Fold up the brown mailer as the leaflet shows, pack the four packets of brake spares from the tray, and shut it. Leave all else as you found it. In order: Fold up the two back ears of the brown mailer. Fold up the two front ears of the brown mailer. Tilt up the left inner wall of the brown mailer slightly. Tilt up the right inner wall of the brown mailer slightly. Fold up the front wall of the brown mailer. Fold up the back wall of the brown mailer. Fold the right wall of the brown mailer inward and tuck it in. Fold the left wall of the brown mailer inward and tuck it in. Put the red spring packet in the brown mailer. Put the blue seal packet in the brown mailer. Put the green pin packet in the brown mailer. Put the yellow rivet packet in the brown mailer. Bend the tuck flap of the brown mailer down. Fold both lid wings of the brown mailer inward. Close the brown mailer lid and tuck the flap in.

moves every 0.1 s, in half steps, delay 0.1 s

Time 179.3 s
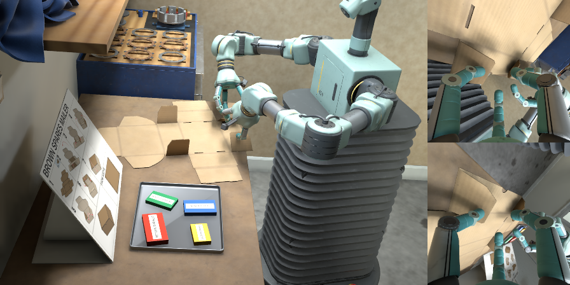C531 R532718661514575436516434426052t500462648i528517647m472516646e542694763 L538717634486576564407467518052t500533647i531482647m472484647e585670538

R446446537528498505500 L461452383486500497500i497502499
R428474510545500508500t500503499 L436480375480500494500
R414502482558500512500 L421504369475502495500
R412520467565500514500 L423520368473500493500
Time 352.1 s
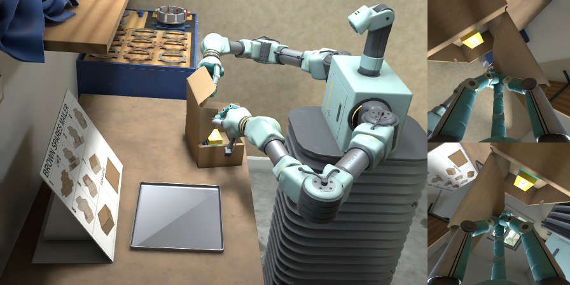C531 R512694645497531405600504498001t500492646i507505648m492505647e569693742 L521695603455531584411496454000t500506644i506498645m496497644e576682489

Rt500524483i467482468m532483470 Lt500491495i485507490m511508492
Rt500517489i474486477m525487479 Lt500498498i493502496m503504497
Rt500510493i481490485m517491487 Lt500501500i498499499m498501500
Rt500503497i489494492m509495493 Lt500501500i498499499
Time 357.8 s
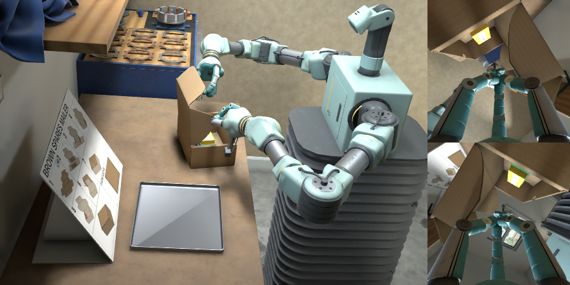C531 R512695645497531405600504498002t500488644i506503645m491502644e568693742 L521695603455531584411496454000t500508643i506497644m494497643e576682489

Rt500524484i472484472m529485474 Lt500491494i486508490m514508490
Rt500517490i479488482m521489483 Lt500497498i494503496m506504496
Rt500510495i487491490m514493491 Lt500504502i502499502m498500502
Rt500503498i495495496m506497497 Lt500503501m498500501
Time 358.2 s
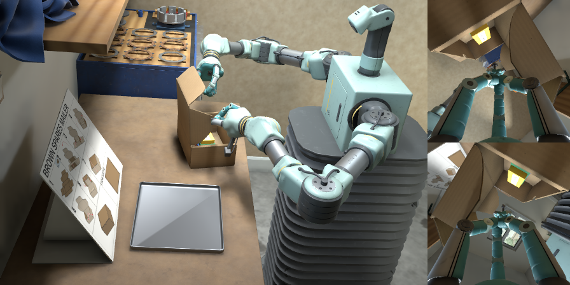C531 R512695645497531405600504498000t500492643i504502643m493500642e568693742 L521695603455531584411496454000t500508643i506497644m494497643e576682489

Rt500497501i503500502m498502502
Rt500497501 Lt500495497i493504495m506504495
Lt500484491i480511484m519511485
Rt500505498i494496496m507497496 Lt500476484i471516472m528516474
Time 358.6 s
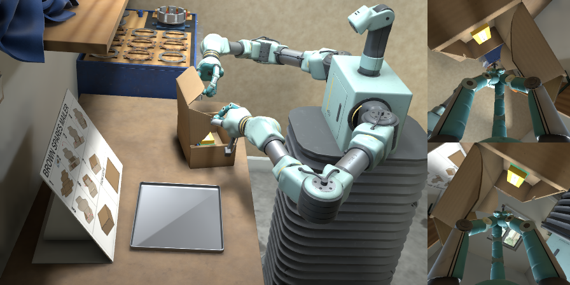C531 R512695645497531405600504498002t500489644i506502645m491501644e568693742 L521695603455531584411496454001t500510644i506496645m492498644e576682489

Rt500516491i480489484m520489485 Lt500483489i479512482m521511483
Rt500524483i471484472m529484473 Lt500491494i487508490m514507491
Rt500517489i479488482m521489483 Lt500497498i495504497m506502497
Rt500510494i486492489m514493490 Lt500504502i503500502m498498502
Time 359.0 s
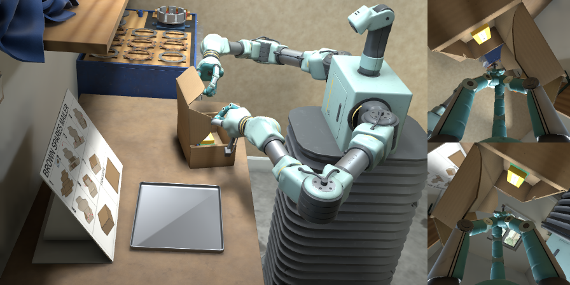C531 R512695645497531405600504498000t500491643i505501643m494500643e568693742 L521695603455531584411496454000t500507643i504497643m494498643e576682489

Rt500503498i494496496m506497497
Rt500497502i502501502m498502502 Lt500502501
Rt500497501i502500501 Lt500494497i493504495m508503496
Lt500483490i480511484m520511485
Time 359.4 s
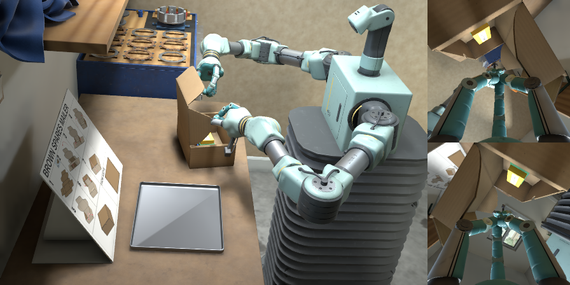C531 R512695645497531405600504498000t500490644i506501644m493501644e568693742 L521695603455531584411496454002t500511645i507497645m492497644e576682489

Rt500504498i496497497m504498497 Lt500475483i471516472m529516473
Rt500515492i483490487m517491487 Lt500482488i477513480m523512481
Rt500524485i473485475m527485476 Lt500489493i485509489m515509489
Rt500519488i477487480m522488481 Lt500496497i492505495m507505495
